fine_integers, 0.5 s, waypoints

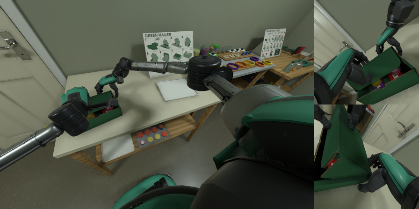R 629 -41 56, 1 16 -99, 46 88 15, 72, tips 15 3 124, 22 90 126, 4 90 125, -13 91 121, -28 92 108. L 524 44 135, 46 2 -89, -89 -1 -46, 37, tips 14 -21 124, 21 -72 125, 4 -73 125, -12 -71 122, -28 -71 109. Base. Head -30 42. Camera 129 -42 485, 55 -37 -75, -50 -87 7
62886,-4073,5606,-7354,-30212,-2441,7209,1511,321,12418,2153,9034,12552,386,9027,12531,-1274,9074,12133,-2791,9198,10827,52430,4423,13456,-19697,19350,-4611,3728,1431,-2066,12426,2106,-7250,12530,408,-7337,12507,-1218,-7055,12176,-2796,-7123,10897,0,0,0,-5237,7341

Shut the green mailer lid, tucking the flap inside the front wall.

62466,-4008,5152,-7085,-30230,-2285,6804,1518,405,12418,2367,8218,12625,400,8997,12533,-1271,9134,12131,-2794,9229,10843,51950,4440,11837,-19102,17923,-5681,2101,1625,-2749,12331,2109,-7064,12529,405,-7269,12499,-1217,-6938,12178,-2789,-7095,10896,-3,-6,0,-5232,7342
